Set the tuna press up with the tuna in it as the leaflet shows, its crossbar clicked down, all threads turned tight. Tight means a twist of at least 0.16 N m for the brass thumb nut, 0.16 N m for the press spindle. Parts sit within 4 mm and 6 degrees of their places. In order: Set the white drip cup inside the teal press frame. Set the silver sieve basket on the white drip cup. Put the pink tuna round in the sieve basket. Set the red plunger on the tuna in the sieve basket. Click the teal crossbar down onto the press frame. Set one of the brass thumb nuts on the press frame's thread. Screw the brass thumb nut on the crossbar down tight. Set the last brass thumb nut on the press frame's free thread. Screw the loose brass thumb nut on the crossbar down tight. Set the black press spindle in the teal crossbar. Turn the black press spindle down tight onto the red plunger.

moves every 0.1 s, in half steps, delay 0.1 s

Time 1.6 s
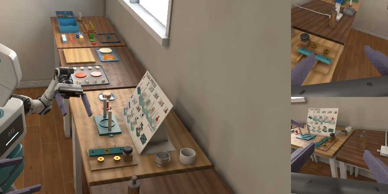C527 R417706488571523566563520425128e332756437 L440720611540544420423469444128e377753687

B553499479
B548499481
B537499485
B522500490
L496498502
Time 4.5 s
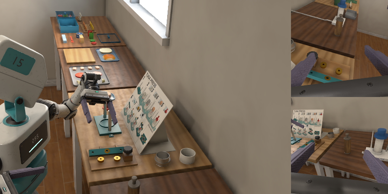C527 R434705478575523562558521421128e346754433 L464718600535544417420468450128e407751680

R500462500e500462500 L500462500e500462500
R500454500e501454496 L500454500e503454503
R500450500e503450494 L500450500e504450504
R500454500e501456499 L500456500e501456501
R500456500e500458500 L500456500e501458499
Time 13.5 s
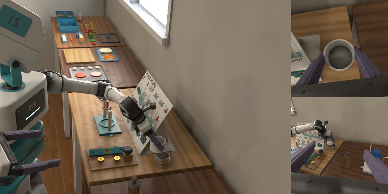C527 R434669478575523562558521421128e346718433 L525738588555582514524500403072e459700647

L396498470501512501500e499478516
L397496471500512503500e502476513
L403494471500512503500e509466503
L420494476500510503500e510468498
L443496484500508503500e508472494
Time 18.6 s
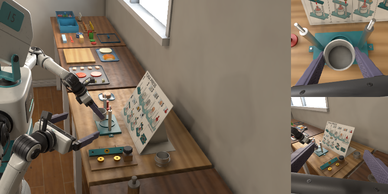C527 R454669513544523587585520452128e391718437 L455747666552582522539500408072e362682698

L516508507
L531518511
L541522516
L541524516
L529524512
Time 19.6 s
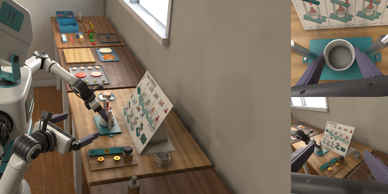C527 R454669513544523587585520452128e391718437 L465758670552583521538500407072e369687697

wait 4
L500502500
hold
hold
L501502502500500500510
hold
hold
hold
L502500499
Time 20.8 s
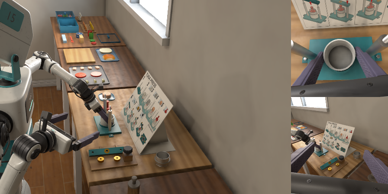C527 R454669513544523587585520452128e391718437 L465759670552583521538500408082e369687697

hold
hold
hold
L490480496
L474460489
L453452476
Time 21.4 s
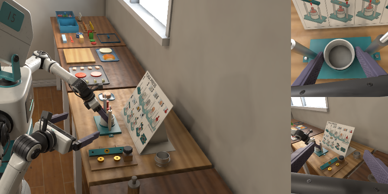C527 R454669513544523587585520452128e391718437 L462754669552583521538500408082e367685698

L441454462
L457460438
L485464415500502500503e554512495
L515472405e598522486
L534476404501502502504e623530473
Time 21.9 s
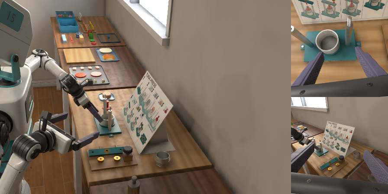C527 R454669513544523587585520452128e391718436 L455743651553582521537500407082e375686697

L543482404501502502500
L550482406500502500500
L553484409500504500500
L556484410500504500503
L559486413
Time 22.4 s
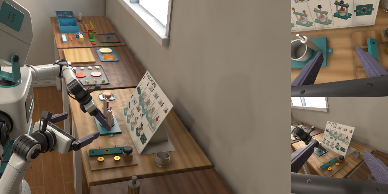C527 R454669513544523587585520452128e391718436 L469739625553583520535501406089e407693681

L565490415499504498500
L568492418e570494428
L571492421499504498503
L575492424
L575494426499504498500
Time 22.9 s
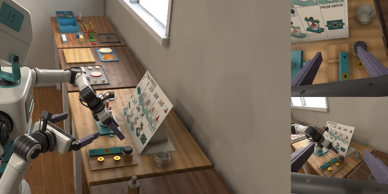C527 R454669513544523587585520452128e391718436 L488736603553583519533501406092e427692660

L580498430
L587502438499504498503
L595506452
L599512468499504498500
L599518489499504498500
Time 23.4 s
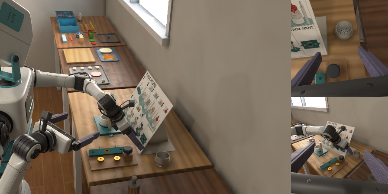C527 R454669513544523587585520452128e391718436 L512737588553583518531501405095e436690639

L597522503499504498500
L578520511498504496500
L555514512
L530508509
hold
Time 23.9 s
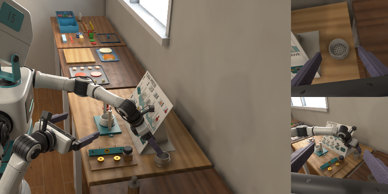C527 R454669513544523587585520452128e391718436 L529742589554582517529500404095e438689629

L503500503
hold
L501504502500500500496
L510522504
L522544511500500500488
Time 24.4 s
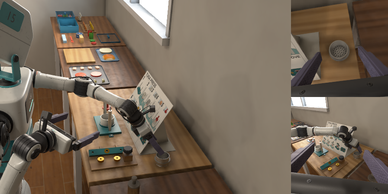C527 R454669513544523587585520452128e391718436 L530744590554582516529500404095e438690629

L528558515
L528560515
L526550511
L520536507
L510516504
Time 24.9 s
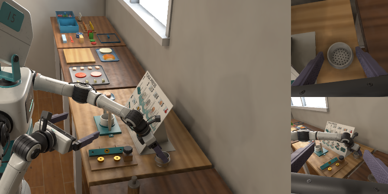C527 R454669513544523587585520452128e391718436 L537757593554582516529500404083e437695621

L503504501
hold
L500500500500500500477
hold
hold
L500500500
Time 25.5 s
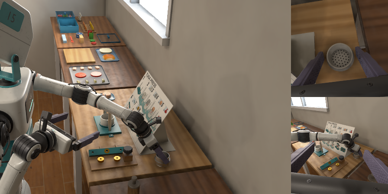C527 R454669513544523587585520452128e391718436 L538758593554582516529500404064e437695621

L500498500
L500482500
L500464500500500500496
L500458500
L500462500
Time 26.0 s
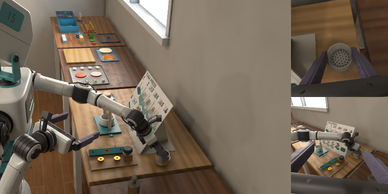C527 R454669513544523587585520452128e391718436 L538753593554582516529500404063e438692622

L500478500
hold
hold
L480488498
L455474495
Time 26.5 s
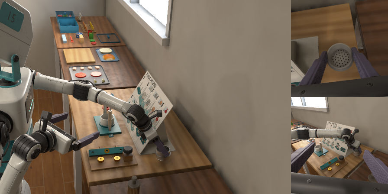C527 R454669513544523587585521452128e391718436 L537749593554582516529500404063e438691625

L432462498500498500500
L416456500500496500500
L408454508501496502500
L405456517499496503500
L407464532499494503500
